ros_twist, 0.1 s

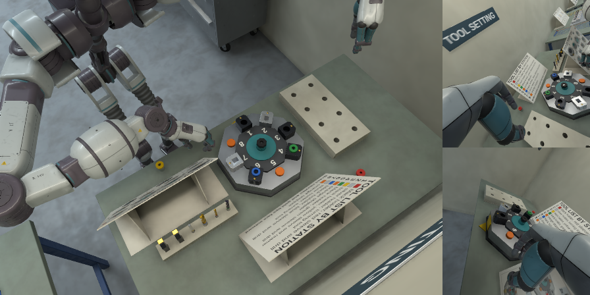R 528 3 126, 1 0 -100, 74 68 1, 38, tips 22 28 153, 34 87 154, 9 87 154. L 772 507 432, 1 -1 -100, -65 76 -1, 25, tips 21 -26 153, 22 -90 155, 9 -54 92. Base. Camera 1031 -276 1164, -37 28 -89, 71 70 -7

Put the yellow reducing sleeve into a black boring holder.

right_twist: {linear: {x: -0.116, y: -0.176, z: -0.026}, angular: {x: -0.01, y: -0.02, z: 0.71}}
right_gripper: {position: 0.038}
right_thumb: {thumb_x: 0.000, thumb_y: 0.000, thumb_z: 0.000}
right_index: {index_x: 0.000, index_y: 0.000, index_z: 0.000}
right_middle: {middle_x: 0.000, middle_y: 0.000, middle_z: 0.000}
left_twist: {linear: {x: 0.000, y: 0.000, z: 0.000}, angular: {x: 0.00, y: 0.00, z: 0.00}}
left_gripper: {position: 0.025}
left_thumb: {thumb_x: 0.000, thumb_y: 0.000, thumb_z: 0.000}
left_index: {index_x: 0.000, index_y: 0.000, index_z: 0.000}
left_middle: {middle_x: 0.000, middle_y: 0.000, middle_z: 0.000}
cmd_vel: {linear: {x: 0.000, y: 0.000}, angular: {z: 0.00}}
